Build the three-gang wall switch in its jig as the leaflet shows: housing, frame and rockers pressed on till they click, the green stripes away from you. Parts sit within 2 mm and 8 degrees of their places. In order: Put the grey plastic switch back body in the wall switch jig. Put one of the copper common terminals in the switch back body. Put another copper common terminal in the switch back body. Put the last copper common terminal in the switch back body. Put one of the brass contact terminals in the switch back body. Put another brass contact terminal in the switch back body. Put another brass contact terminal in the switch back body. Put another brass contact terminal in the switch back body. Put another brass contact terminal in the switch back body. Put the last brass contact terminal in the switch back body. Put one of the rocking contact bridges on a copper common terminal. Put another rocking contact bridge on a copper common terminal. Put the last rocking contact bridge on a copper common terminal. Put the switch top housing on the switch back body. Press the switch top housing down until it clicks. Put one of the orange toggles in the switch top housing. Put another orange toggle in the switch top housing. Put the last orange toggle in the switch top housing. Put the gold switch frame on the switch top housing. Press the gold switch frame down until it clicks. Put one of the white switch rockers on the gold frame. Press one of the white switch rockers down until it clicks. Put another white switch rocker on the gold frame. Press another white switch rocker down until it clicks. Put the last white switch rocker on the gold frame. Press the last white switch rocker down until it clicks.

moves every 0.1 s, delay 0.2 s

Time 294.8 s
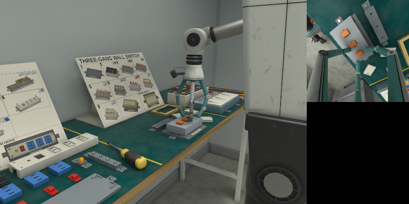C515 R541572475500600500517500599054t500468700i531518699m473516699e623471454

R500493499t500504500i496498500m503498500
R500488499i495497500
Rt500505499i496498499m505497499
R500492498t500501500i498499500m501500500
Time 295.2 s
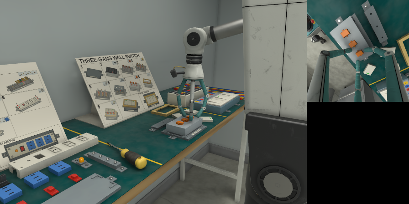C515 R541570475500600500517500599045t500472700i526515700m476514700e623470453

R500497498
Rt500498500
Rm499500500
hold
hold
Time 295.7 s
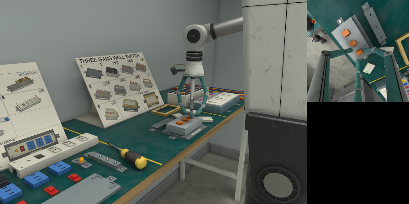C515 R541569475500600500517500599042t500473699i524514700m477513699e623470453

R499492500500502500500t500497500i503502500m497502500
R497486504500504500500t500491500i508504500m492505500
R491483515500507500500t500486500i512507500m488507500
R485487528500508500500t500484500i514508500m485508500
R477492544500510500500t500483500i515509500m485509500
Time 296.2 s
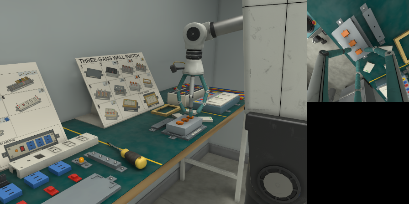C515 R540565476500600500521500598059t500464699i531518700m469518699e623470454

R471496557500511500500t500483500i515509500m485509500
R467497564500512500500
R466498566501513500500
R467498564501514500500t500499500
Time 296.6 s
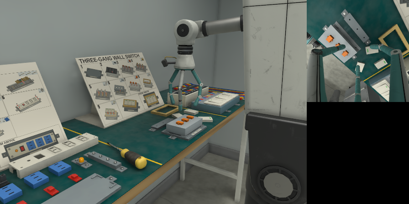C515 R531564494500600499533501595101t500443699i549528700m451528700e612480458

R469499560502514500500
R473502552502513499500
R477506543502511499500
R484513530502510499500
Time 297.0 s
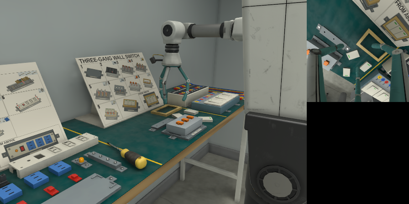C515 R520564515500600499547501588104t500442699i550529700m450529700e592488462

R491519519502509500500
R496520509501507500500
R499517503
R499510500501502500500
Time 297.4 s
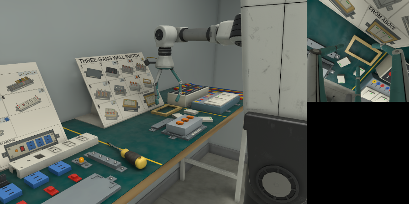C515 R516570524500600499557500582104t500442699i550529700m450529700e581491462

hold
hold
hold
hold
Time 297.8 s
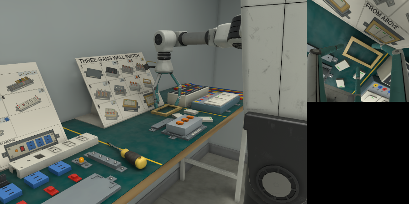C515 R516573524500600500558500581104t500442699i550529700m450529700e580492462

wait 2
R502505497t500496500i503502500m496502500
R503511496
R503517496t500497500
R501517497500500501500
R500514497
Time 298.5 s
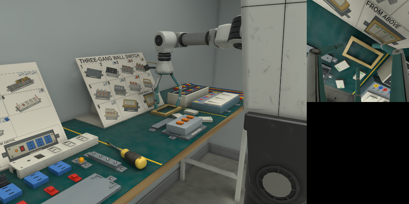C515 R516575524500600500558500581110t500438699i553531700m447531700e581493462

R500510498
R501505498
hold
hold
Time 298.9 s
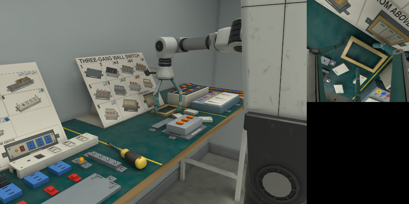C515 R516581523500600500558500581111t500438699i553531700m446531700e580495461

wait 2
Rt500505500i496498500m504498500
hold
Rt500505500i496498500m504497500
Rt500505500i496497500m504497500
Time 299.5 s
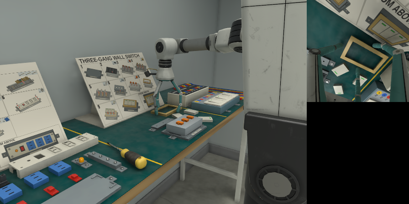C515 R516581523500600500558500581106t500441699i551530700m448530700e581495461

Rt500505500m504497500
Rt500505500i496497500m504498500
Rt500503500
Rt500509499i488493499m512494499
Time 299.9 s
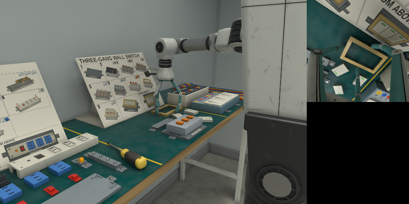C515 R516581523500600500558500581096t500447699i548527700m452527699e581495461

Rt500515499i479488498m521488498
Rt500517498i476487497m523487497
hold
Rm523488497
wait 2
R500488498
R500476498
R501462497
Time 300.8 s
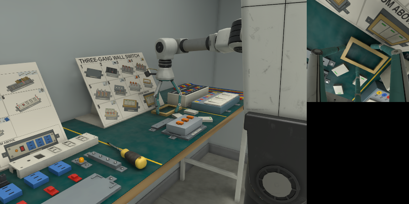C515 R516581523500600500558500581092t500450699i547527700m453527699e581495461

R502456494
R503458488i476489497
R504464481
R506475472
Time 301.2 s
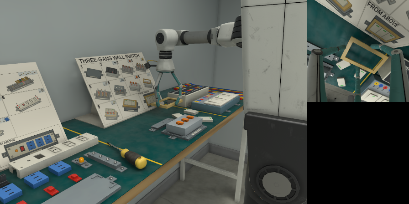C515 R517568522499600500558500581092t500450699i547527700m453527699e584490462

R509483463
R511491450m524489497
R514495439
R516498429500501500500
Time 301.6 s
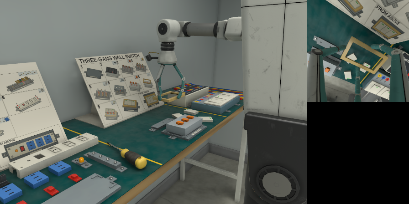C515 R519561511499600501558500581092t500450699i546527700m453527699e595487461

R518498423
R518499421
R517499422
R515501430498501500500
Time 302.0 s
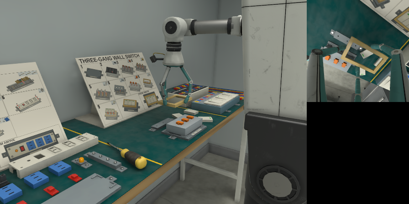C515 R525561487499600502559499581092t500450699i546527700m453527699e610482458

R513504440
R510511456
R507517469i476489497m525489497
R504519483
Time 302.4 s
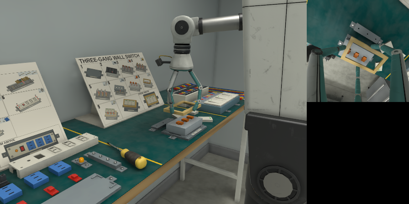C515 R529563466499600501559500580092t500450699i546527700m453527699e617477456

R502518492
R500511497
R500505499
hold
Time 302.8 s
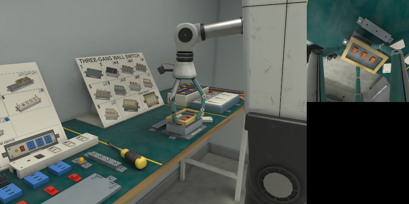C515 R530569462499600500559500580092t500450699i547527699m453527699e617478455

hold
Rt500513499i475490497m525490497
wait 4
R500499498
R499500498
R499501498
R499502498
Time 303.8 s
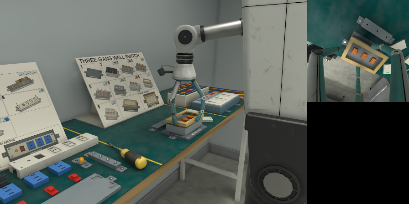C515 R530570463499600500559500580092t500450699i547528700m453527699e617478456

R500502498501501499500
R500503498i475491497m525491497
R500503499
R500503499500500500500
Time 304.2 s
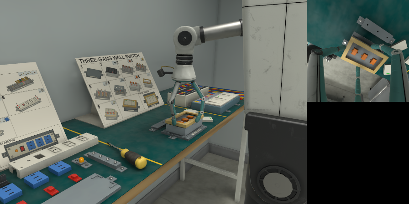C515 R530571462500600500560500580092t500450699i547528700m453527699e617479456

R500504499
R500505499
R500499499
hold
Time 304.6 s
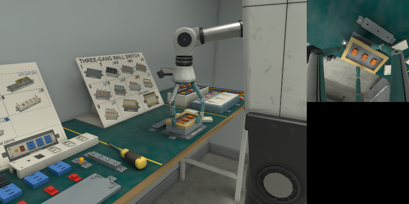C515 R530572462500600500560500580093t500451699i546528699m453528699e617480456

hold
hold
hold
hold
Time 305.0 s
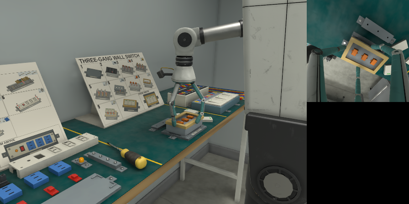C515 R530571462500600500560500580093t500451699i546528699m453528699e617479456

R500497499
R500495499
R500494499
hold
hold
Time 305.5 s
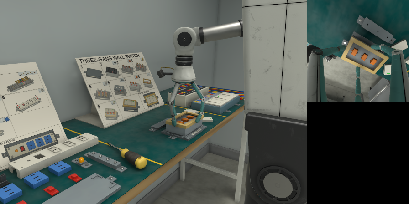C515 R530571462500600500560500580092t500451699i546528699m453528699e617479456

hold
Rt500511499i475491497m525491497
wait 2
R500499498
R500500497
R500501497500499500500
R500502498
R500503499
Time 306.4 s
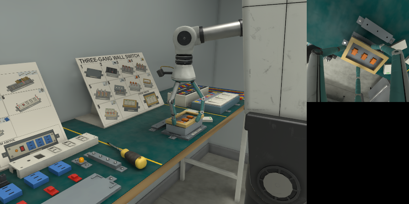C515 R530571462500600500560500580093t500451699i546529699m453528699e617479456

R500503499
R500504498
R500504498
R500498499
